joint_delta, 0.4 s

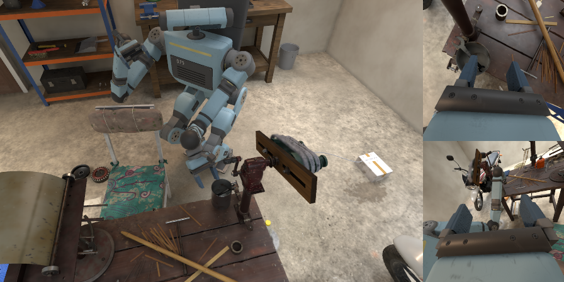R joints 52 12 -19 134 -121 76 30, 451 -60 1173, 44 90 -7, 86 -44 -27, 94. L joints 51 -13 25 90 121 92 20, 698 473 930, 27 64 -72, 89 -45 -6, 58. Torso joints 137. Camera 1159 766 1731, -59 -36 -73, -52 85 0

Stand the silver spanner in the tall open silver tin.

L511498556536605548352491
